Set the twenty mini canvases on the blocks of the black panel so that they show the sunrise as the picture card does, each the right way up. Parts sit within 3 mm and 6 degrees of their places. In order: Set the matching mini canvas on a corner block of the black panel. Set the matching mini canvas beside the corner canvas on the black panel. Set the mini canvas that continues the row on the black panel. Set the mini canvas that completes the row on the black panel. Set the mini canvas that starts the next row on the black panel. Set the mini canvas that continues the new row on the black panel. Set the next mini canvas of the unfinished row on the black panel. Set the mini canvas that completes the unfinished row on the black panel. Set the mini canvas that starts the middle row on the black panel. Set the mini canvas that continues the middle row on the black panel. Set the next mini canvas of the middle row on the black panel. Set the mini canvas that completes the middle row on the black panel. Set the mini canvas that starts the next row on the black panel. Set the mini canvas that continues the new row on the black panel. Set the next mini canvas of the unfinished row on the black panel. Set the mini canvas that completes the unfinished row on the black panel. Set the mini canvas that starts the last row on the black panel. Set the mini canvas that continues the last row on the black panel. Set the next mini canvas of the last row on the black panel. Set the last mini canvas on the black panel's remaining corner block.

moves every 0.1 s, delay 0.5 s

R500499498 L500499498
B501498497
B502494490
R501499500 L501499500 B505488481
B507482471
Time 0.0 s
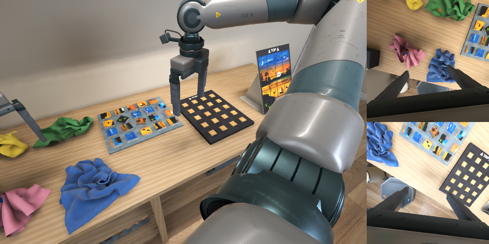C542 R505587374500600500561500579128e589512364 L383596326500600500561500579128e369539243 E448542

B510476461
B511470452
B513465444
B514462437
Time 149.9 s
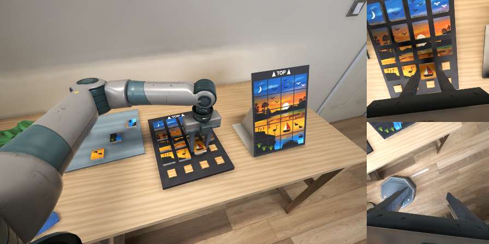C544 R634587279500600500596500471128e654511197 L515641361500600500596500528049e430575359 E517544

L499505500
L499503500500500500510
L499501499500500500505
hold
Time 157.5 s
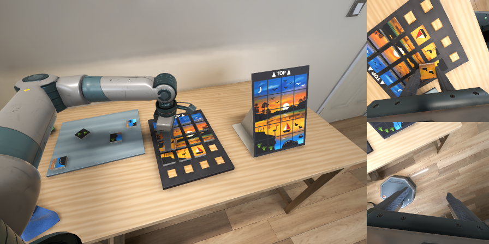C544 R634587279500600500596500471128e654511197 L488637363499600500482500402049e401568352 E517544

L556507503501542499500
L549508502501536499500
L539509502501529499500
L527506501501520499500
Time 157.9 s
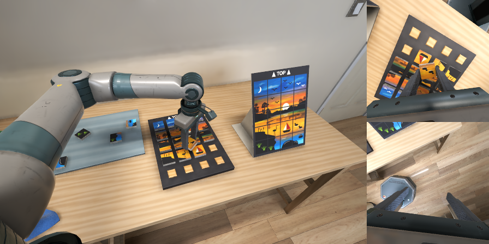C544 R634587279500600500596500471128e654511197 L508638364500600499436499423049e421568358 E517544

hold
L506501500500505500500
L501500499500502500500
hold
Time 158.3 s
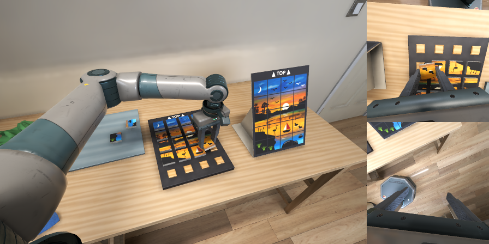C544 R634587279500600500596500471128e654511197 L526640365500600500409500458049e439569360 E517544

hold
L499505500e502500500
L499510501
L499513501
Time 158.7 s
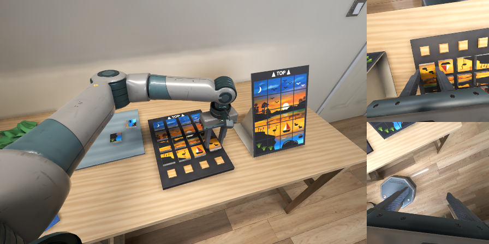C544 R634587279500600500596500471128e654511197 L531641366500600500404500471049e446570360 E517544

L499513500
L499510499
L499508499
L499505499
L499503499500500500510
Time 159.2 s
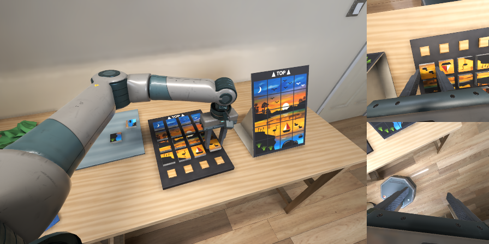C544 R634587279500600500596500471128e654511197 L531643366500600500404500471049e446570360 E517544

L499502499500500500504
L499500499
L499492499
L498485500
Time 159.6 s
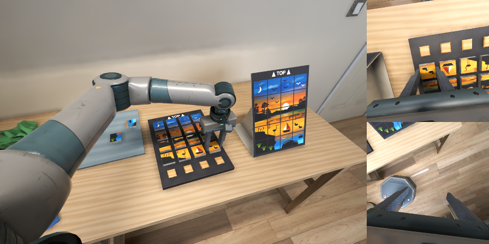C544 R634587279500600500596500471128e654511197 L531647366500600500404500471049e446572360 E517544

L492479501500499500500
L484476502500498500500
L469477504500496500500
L455480505500494500506
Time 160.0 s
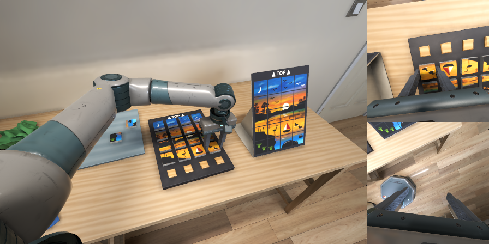C544 R634587279500600500596500471128e654511197 L531648366500600500404500471053e446572360 E517544

L441487507500492500500
L431492508500490500500
L425496509499489500500e432495489
L423499510499489500500e430494485
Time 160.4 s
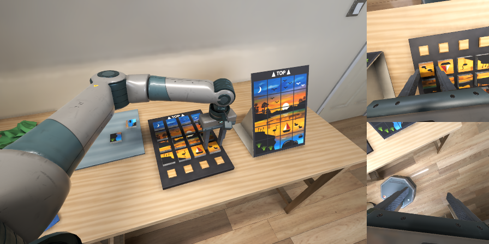C544 R634587279500600500596500471128e654511197 L529642366500600500405500470053e444570361 E517544

L423499510499489500500
L423499510500489500500
L423499510500489500500
L423500509500489501500
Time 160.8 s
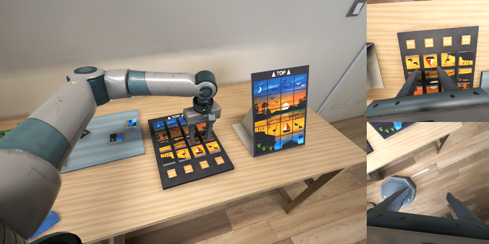C544 R634587279499600500596501471128e654511197 L513637368500600501407500463059e428567360 E517544

L423500509500489501500
L423500509500489501500
L423499510500489500500e446491464
L423499510500489500500
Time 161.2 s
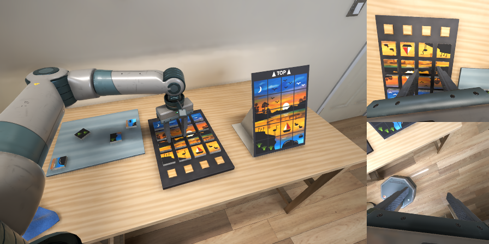C544 R634587279499600500596501471128e654511196 L489637372501600500413501452059e405565354 E517544

L423499510500489500500
L423499510500489501500
L423499510500489501500
L423499510500489500500
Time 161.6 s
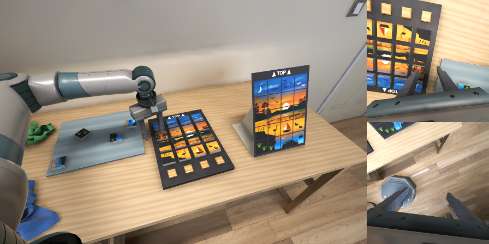C544 R634586279499600500596500471128e655511197 L465637375500600500419500441059e385564344 E517544

L423499510500489500500
L423499509500489500500
L423501509500489501500
L424502509500489501500
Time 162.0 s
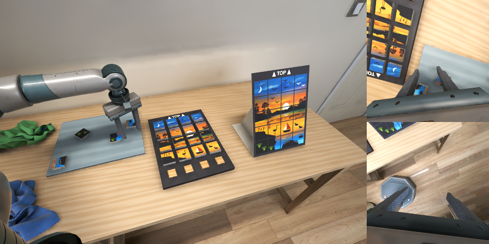C544 R634587279500600500596500471128e655511197 L440637378500600500427500432059e369561331 E517544

L428507509500490501500e484493477
L434512508500491501500
L446514507501493500500
L459514505501494501500
